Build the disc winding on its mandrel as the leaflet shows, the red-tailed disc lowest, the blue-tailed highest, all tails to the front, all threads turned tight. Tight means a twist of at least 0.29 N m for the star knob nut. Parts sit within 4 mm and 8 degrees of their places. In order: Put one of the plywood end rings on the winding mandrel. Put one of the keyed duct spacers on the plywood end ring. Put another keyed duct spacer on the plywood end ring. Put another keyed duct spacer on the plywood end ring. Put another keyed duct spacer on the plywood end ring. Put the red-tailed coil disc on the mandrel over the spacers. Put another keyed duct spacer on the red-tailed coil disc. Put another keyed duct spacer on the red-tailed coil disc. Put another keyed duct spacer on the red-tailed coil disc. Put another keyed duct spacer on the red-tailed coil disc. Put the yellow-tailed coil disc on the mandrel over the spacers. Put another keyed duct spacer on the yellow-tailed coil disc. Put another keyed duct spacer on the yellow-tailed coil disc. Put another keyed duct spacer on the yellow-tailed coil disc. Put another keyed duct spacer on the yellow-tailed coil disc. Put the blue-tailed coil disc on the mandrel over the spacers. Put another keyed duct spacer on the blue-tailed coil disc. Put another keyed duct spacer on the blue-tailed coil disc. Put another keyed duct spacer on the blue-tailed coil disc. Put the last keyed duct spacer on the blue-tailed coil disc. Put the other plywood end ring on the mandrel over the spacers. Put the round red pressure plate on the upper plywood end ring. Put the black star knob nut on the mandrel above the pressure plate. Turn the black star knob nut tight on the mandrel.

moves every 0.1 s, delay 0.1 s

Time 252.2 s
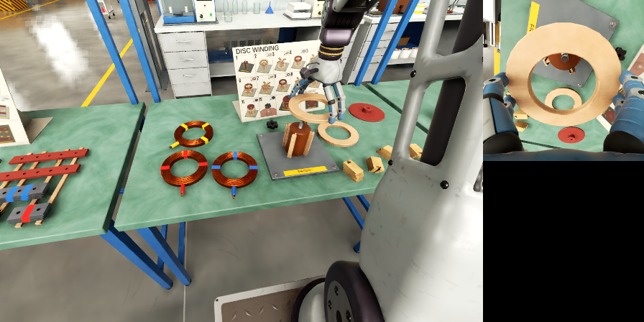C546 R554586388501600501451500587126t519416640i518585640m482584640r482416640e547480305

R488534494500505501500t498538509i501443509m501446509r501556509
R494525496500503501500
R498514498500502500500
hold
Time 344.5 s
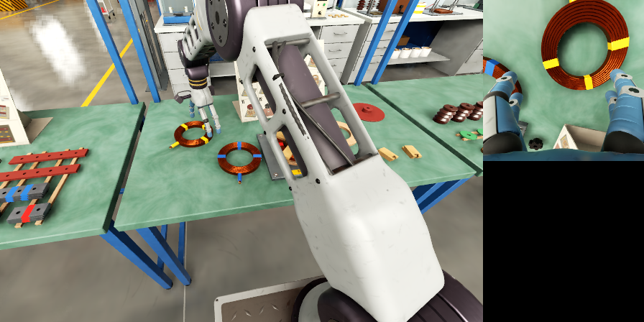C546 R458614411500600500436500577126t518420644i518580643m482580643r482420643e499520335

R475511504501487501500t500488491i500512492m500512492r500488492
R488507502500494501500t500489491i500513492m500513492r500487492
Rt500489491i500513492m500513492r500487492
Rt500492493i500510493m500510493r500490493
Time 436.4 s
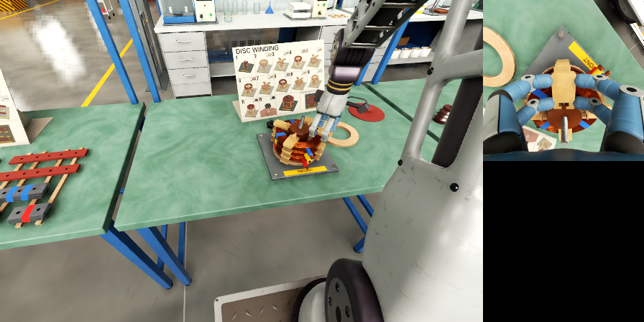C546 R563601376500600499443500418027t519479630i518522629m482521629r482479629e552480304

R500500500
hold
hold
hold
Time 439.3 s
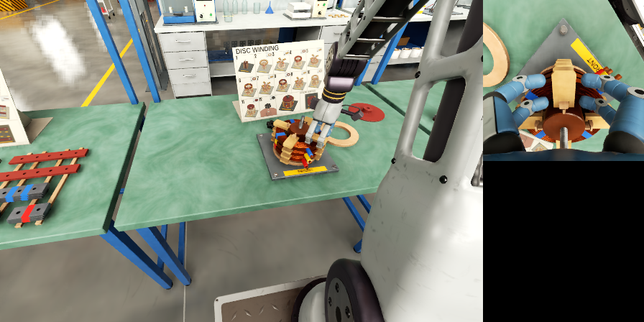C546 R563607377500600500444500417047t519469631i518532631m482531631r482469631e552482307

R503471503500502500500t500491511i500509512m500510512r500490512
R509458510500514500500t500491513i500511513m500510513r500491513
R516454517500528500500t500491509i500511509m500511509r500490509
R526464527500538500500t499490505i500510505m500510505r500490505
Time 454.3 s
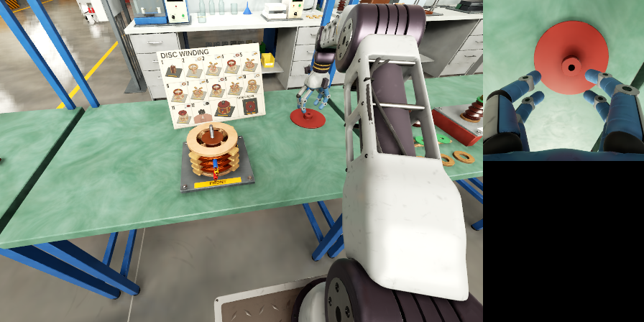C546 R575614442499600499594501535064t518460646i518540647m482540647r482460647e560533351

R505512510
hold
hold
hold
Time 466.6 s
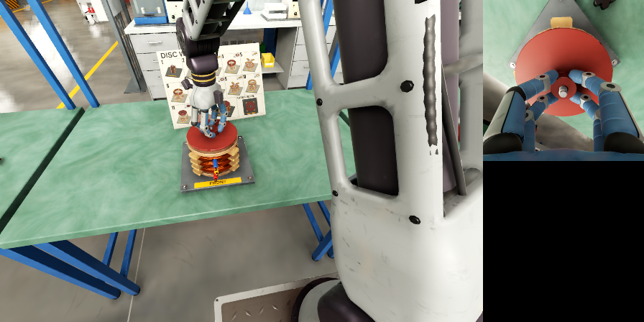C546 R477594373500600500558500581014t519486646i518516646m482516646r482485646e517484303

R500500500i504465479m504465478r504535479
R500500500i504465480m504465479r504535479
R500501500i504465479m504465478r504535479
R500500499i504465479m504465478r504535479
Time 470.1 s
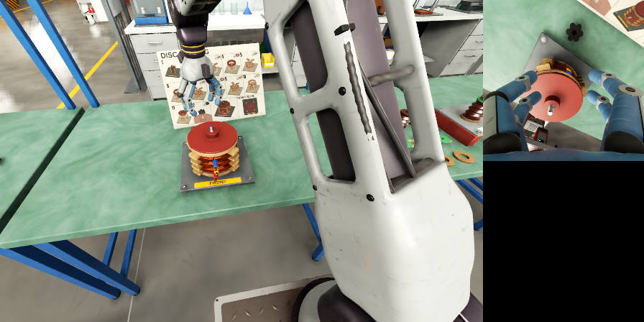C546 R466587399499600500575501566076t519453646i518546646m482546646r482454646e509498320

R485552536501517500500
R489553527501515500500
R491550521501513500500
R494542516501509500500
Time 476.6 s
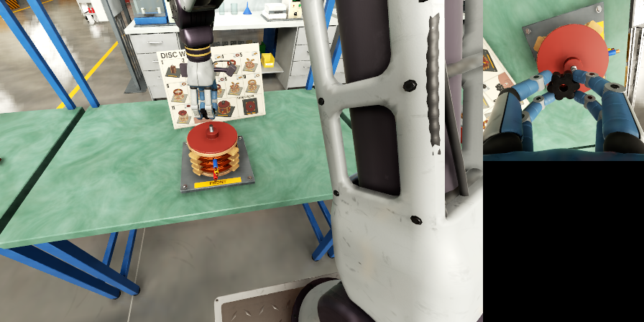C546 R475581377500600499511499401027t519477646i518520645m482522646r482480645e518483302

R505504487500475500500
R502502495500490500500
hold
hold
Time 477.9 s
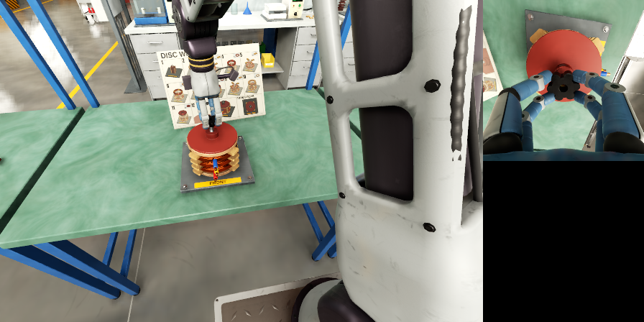C546 R476585374500600500533500406027t519477646i518520645m482522646r482480645e518482300

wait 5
R500501500
R500502500
hold
R500503500
hold
hold
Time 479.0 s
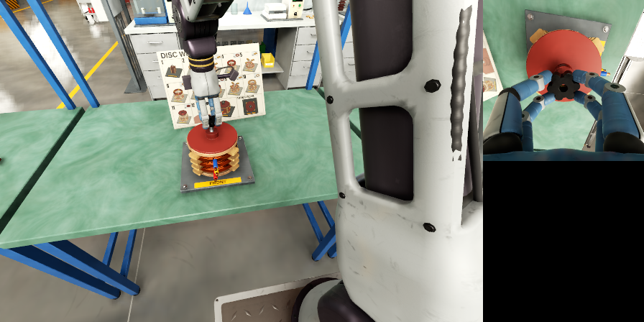C546 R476585374500600500533500406027t519477646i518520645m482522646r482480645e518482301

R500502500
R500501500
hold
R500500501
R501500500
R501501500
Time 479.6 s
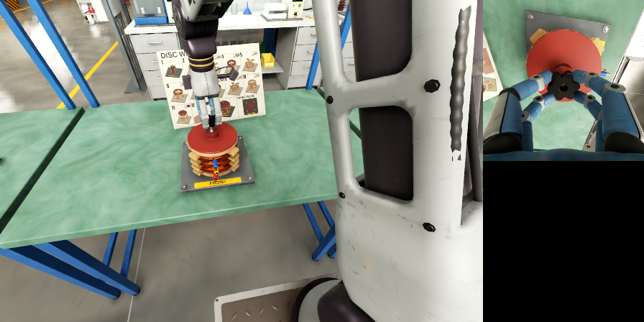C546 R476585374500600500533500406027t519477646i518520645m482522646r482480645e518482300

R501502500
R500503500
R500503500
hold
R500501500
R500501498
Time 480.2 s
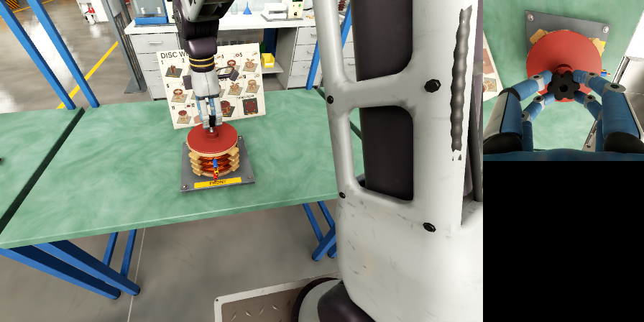C546 R476585374500600500533500406027t519477646i518520645m482522646r482480645e518482301

hold
R498500499
R499499501
R500500501
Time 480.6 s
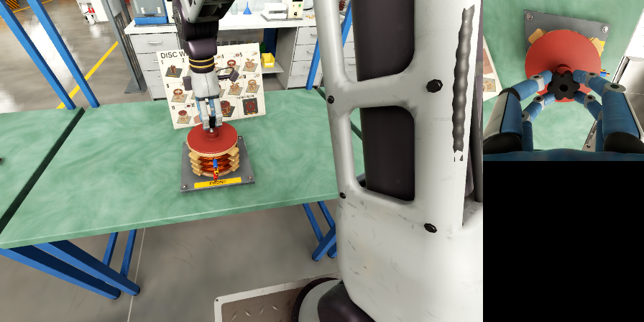C546 R476585373500600500533500406027t519477646i518520645m482522646r482480645e518482300

R501502501
R500503500
R500504500
R500504500
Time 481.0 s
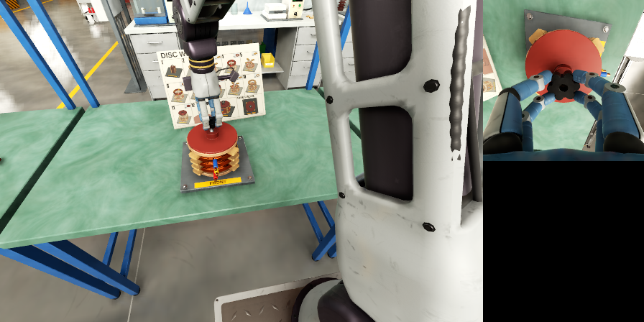C546 R476586374500600500533500406027t519477646i518520645m482522646r482480645e518482301

R500504500
R500503500t499510497i501487495m501486495r501512496
R500503500i501487495m501486495r501512496
R500503500i501487495m501486495r501512496
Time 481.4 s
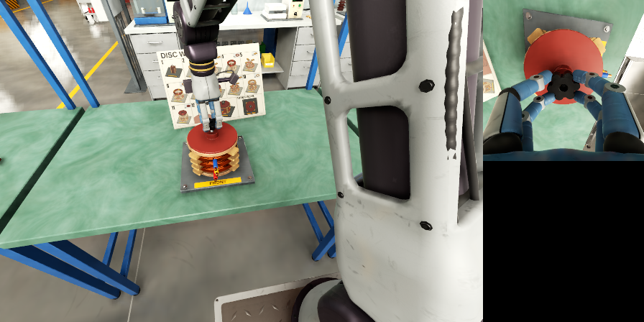C546 R476588374500600500533500406027t519477646i518520645m482522646r482480645e518482301

R500503500i501487496m501486496r501512496
R500503500
R500503500
R500504500i501487495m501485495r501512496
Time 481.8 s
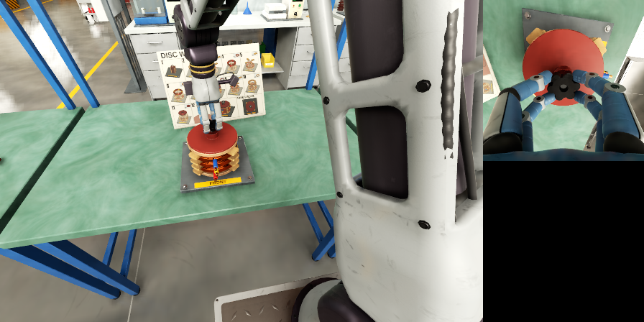C546 R476589374500600500533500405027t518477646i518520645m482523646r482480645e518482302

R500505500
hold
R500504500500500499500
hold
R500503499
hold
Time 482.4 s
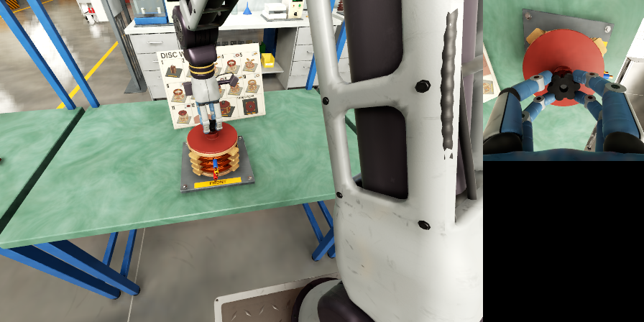C546 R476589373501600500533500405027t518477646i518520645m482523646r482480645e517482301

hold
R500500500
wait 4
R500500500500510500500i501488496r501512496
R500500500500522500500i501488496m501486496r501511496
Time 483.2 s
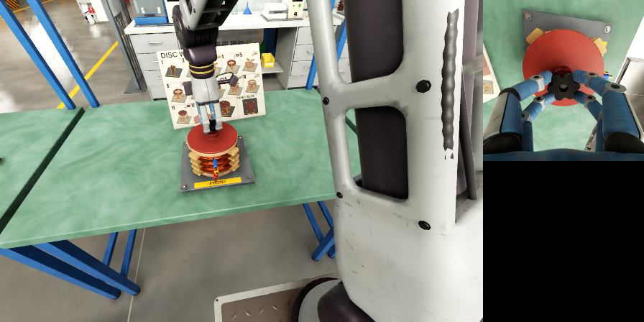C546 R476589373501600500528500404027t518477646i518520645m482523646r482480645e517482301

R500500500500539500500
R500501501500553500500
R500501501500561500500t500509497i501489497m501486496r501510497
R500500501500562500500
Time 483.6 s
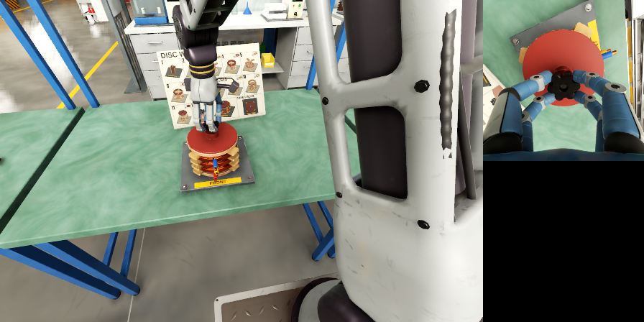C546 R476589374501600500462500407027t518477646i518520645m482523646r482480645e517483302

R500500500500562500500
R501501500500562500500
R501501500500563500500
R501501500500563500500
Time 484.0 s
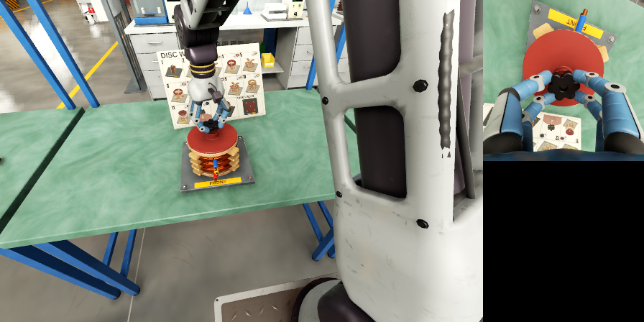C546 R476589374500600499405500470027t518477646i518520645m482523646r482480645e518483302

R501500500500563500500
R501500500500562500500
R501501500500562500500
R501501500501562500500
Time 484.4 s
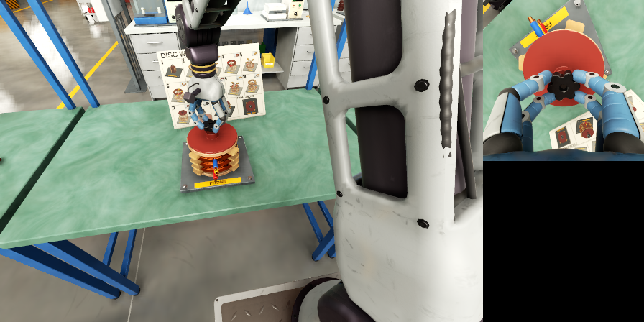C546 R477589374499600499416500555027t518477646i518520645m482523646r482480645e518483302

R501500499501563500500
R500500499500563500500
R500501499500563501500
R500501499500562500500
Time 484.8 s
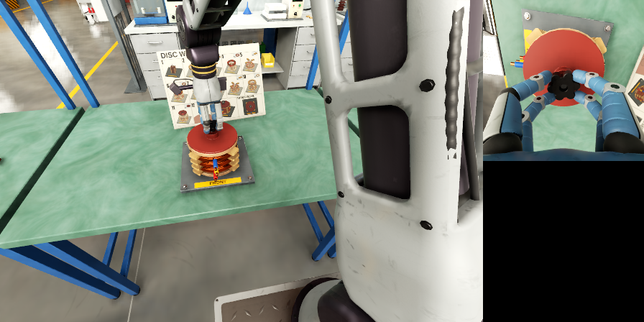C546 R477589373499600500490500599027t518477646i518520645m482523646r482480645e518482301

R500500499500562500500
R500500500500562500500
R500501499500563500500
R500501499500563500500
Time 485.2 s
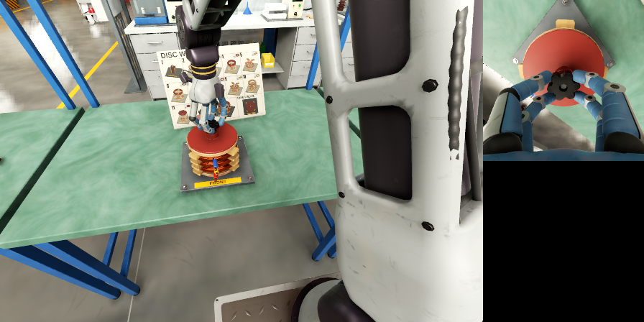C546 R477589373499600501570500571027t518477646i518520645m482523646r482480645e518482301

R499500500500562500500
R499500500500562500500
R499501500500563500500
R500500500500563500500
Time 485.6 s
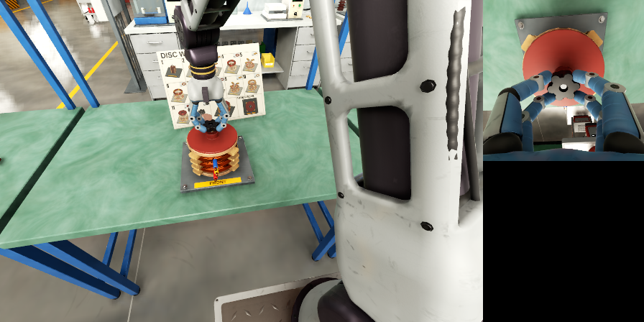C546 R476589373500600501600500491027t518477646i518520645m482523646r482480645e518482301

R500500500500562500500
R500500500500558500500
R499500500500538500500
hold
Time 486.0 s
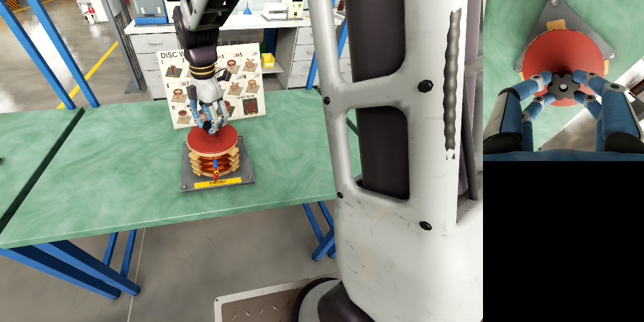C546 R476589373500600500567500425027t518477646i518520645m482523646r482480645e517482301

R500500500500503500500
hold
hold
R500500500500498500500t500507498i500492497m500490497r500508497
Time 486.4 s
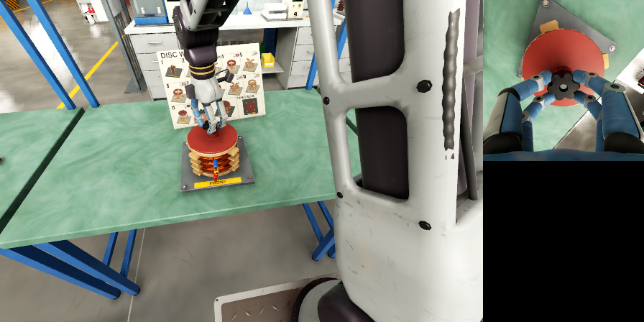C546 R476589373500600500564500424027t518477646i518520645m482523646r482480645e517482301

R500500500500496500500t500502499i500497499m500496499r500503499
R500501500500494500500t500499500i500501500m500501500r500499500
R500501500500492500500
R500500500500488500500t500499500m500501500
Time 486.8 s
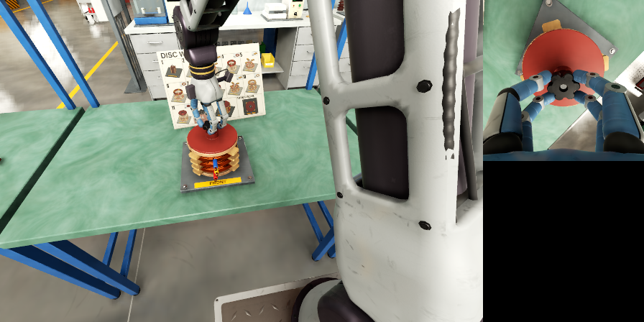C546 R476589373500600500570500429030t518476646i518522646m482524646r482478645e517482301

R500500500500481500500t500499500i500501500m500501500r500499500
R500500500500464500500t500497500i500502500m500503500r500498500
R500500500500448500500t500493500i500508500m500507500r500491500
R500500500500440500500t500493500i500510500m500508500r500489500
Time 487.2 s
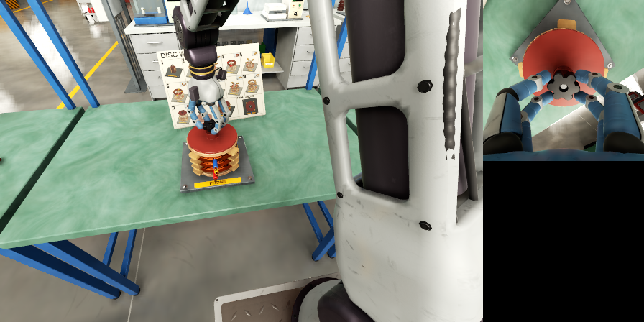C546 R476589373500600501595500469038t518472646i518527646m482527646r482474646e518482301

R500500501500438500500i500509500r500490500
R500500501500438500500t500498501i500504501r500496501
R500500500500438500500r500500501
R500500500500438500500i500499500
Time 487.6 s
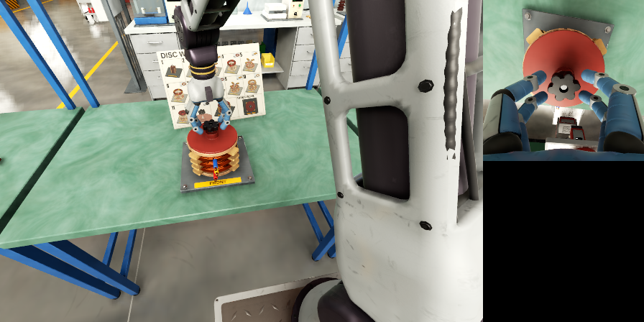C546 R476589373500600501585500553051t518467647i518534647m482533646r482466646e518482301

R500500500500438500500
R500500500500438500500i500499500
R500500500500438500500
R500500500500438499500
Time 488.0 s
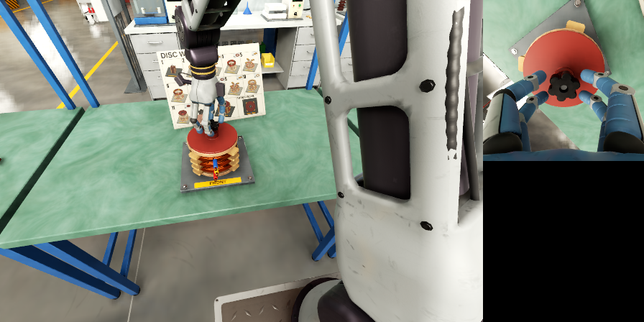C546 R476589373499600501513500599050t518467647i518533647m482533646r482467647e518482301

R500500500500438499500
R500500500499438500500
R500500500499438500500
R500500500500438500500
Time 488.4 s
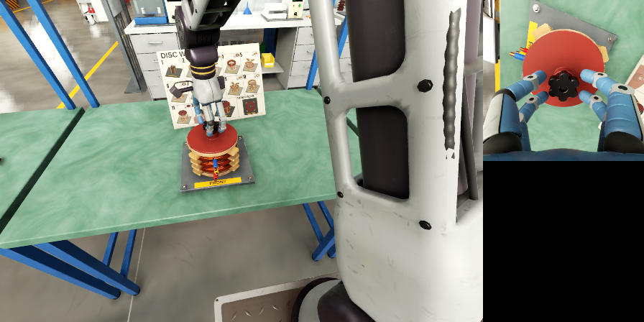C546 R476589373499600500432500574050t518467647i518533647m482533646r482467647e518482301

R500500500500438500500
R500500500500438500500
R500500500500438499500
R500500500500438499500
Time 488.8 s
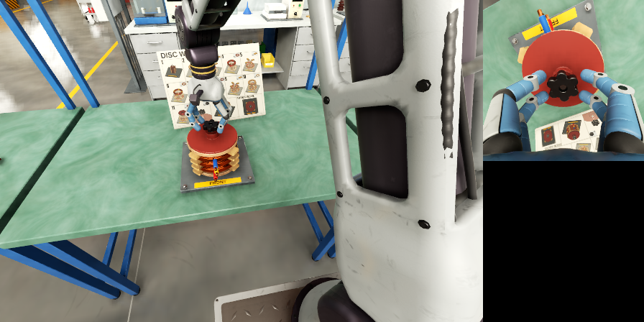C546 R476589373500600500400500495050t518467647i518533647m482533646r482467647e518482301

R500501500500438499500
R500500500500438500500
R500500500500438500500
R500500500499438500500
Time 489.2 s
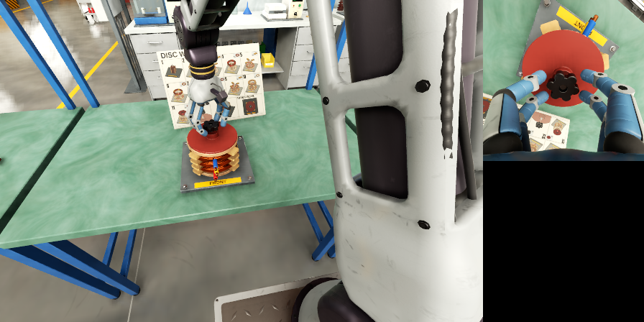C546 R476589374500600500440500420050t518467647i518533647m482533646r482467647e518482301

R500500500500438499500
R500500500500438500500
R500500499500442500500
R500500500500463500500
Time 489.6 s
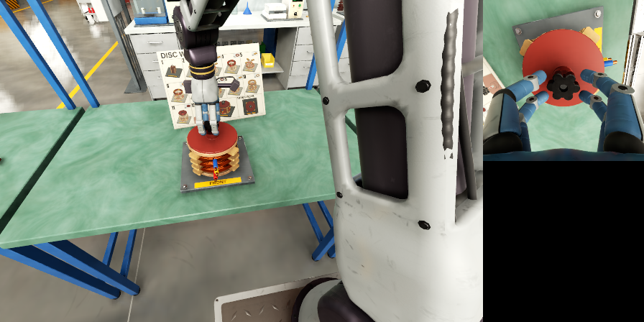C546 R476589373500600500522500402050t518467647i518533647m482533646r482467647e517482301

R500499500500485500500
hold
hold
R500501500500503500500t500502500i500498500m500499500r500502500
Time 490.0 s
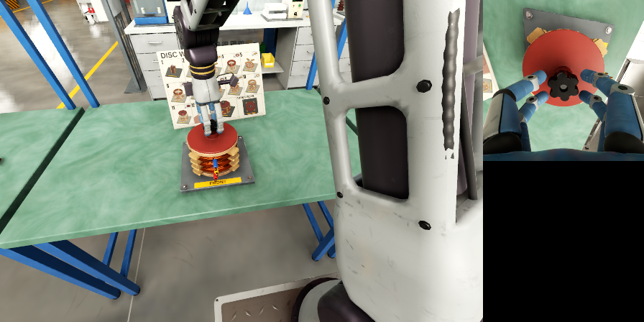C546 R476589373500600500535500406050t518467647i518533647m482533646r482467647e518482301

R500501500500506500500t500506500i500495500m500495500r500505500
R500500500500508500500t500509500i500491500m500492500r500509500
R500499500500510500500t500511500i500489500m500489500r500511500
R500500500500515500500t500506500i500493500m500490500r500505500
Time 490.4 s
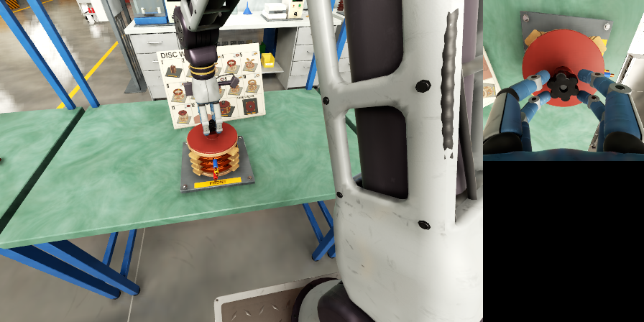C546 R476589373500600500525500403034t518476647i518526647m482526646r482474647e518482301

R500500500500522500500t500500499i500500499m500496501r500500499
R500500500500537500500t500501499i500498499m500499500r500502499
R500500500500552500500t500505499i500492498m500496499r500508498
R500500500500560500500t500510498i500486497m500489496r500514497
